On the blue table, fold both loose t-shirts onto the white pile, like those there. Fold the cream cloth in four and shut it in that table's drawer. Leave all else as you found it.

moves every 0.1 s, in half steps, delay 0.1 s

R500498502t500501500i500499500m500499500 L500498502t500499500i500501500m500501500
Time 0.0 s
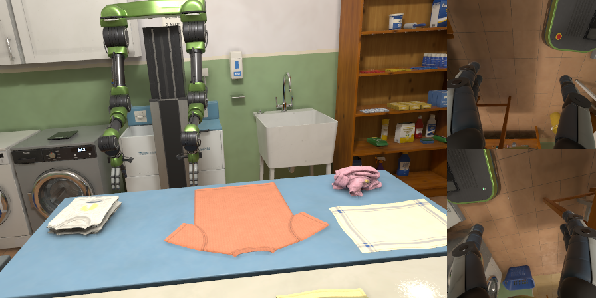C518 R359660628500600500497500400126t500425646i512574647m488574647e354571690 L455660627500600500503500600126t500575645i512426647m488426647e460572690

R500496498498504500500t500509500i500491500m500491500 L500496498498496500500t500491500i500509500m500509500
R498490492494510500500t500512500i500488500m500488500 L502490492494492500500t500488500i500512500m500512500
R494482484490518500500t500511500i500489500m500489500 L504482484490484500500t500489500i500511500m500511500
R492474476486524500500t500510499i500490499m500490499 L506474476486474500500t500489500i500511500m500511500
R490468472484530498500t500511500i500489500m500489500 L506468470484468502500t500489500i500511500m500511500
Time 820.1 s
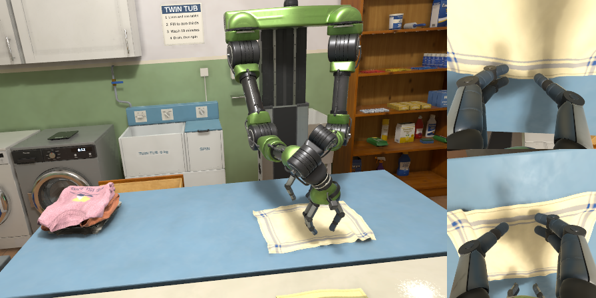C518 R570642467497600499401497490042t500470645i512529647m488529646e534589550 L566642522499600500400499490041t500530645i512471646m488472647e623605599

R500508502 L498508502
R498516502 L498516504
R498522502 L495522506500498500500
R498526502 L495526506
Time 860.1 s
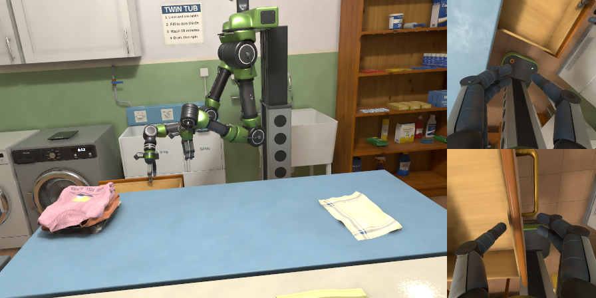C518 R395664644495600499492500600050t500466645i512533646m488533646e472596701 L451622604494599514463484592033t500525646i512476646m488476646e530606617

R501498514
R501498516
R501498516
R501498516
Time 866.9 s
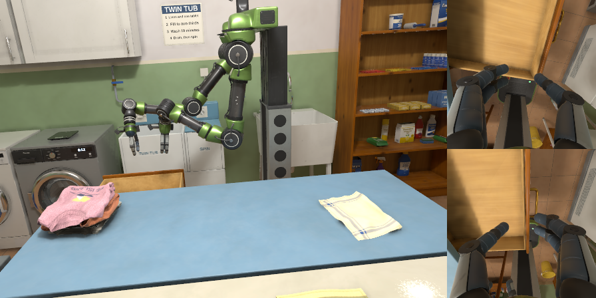C518 R374628654504600501487499599042t500470646i512529647m488529647e451581700 L415625644485599500483497599042t500530646i512471646m488471646e503605614

R500492496500500498500 L466508566496506504500
R500496498 L473506554
R502498498500500498500 L479506541498504504500
L486504529
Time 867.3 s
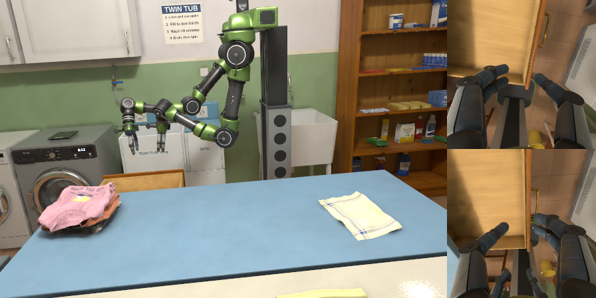C518 R374627654505600501487499599042t500470646i512529647m488529647e450580699 L409626655483599498486500599042t500530646i512471646m488471646e498604617

L493502518
hold
hold
hold
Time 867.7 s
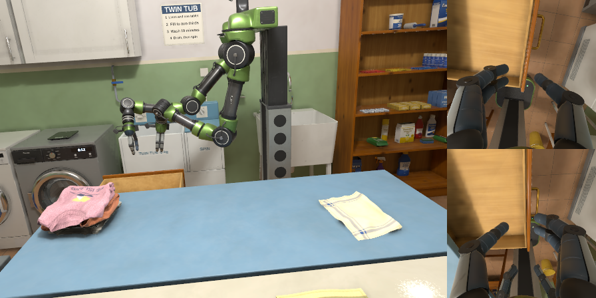C518 R374627653506600501487499599042t500470646i512529647m488529647e450580699 L408627657482598498487500599042t500530646i512471646m488471646e497604617

hold
B498500500
B493500500
B486500500
B480499500
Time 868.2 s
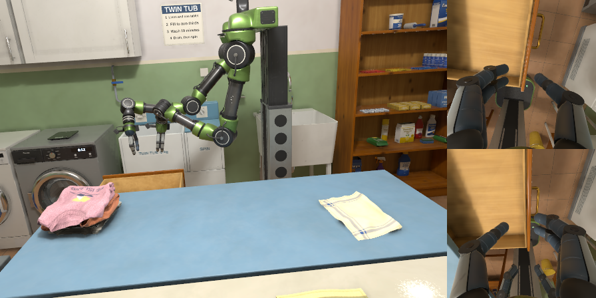C518 R376628653506600501487499599042t500470646i512529647m488529647e453580699 L410627658482598498487500599042t500530646i512471646m488471646e500604618

B474499501
B469499501
B463499501
B458498501
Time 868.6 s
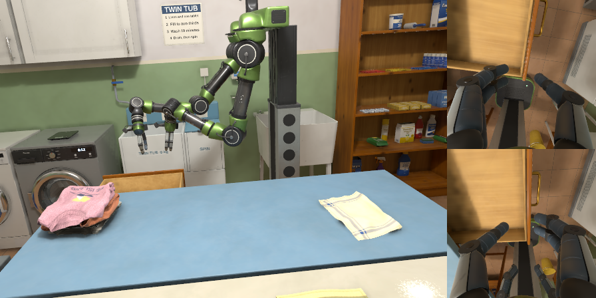C518 R390627654506600501487499599042t500470646i512529647m488529647e466580700 L424627659482598498487500599042t500530646i512471646m488471646e513604619

B453498501
B449498501
B444499501
B440498501
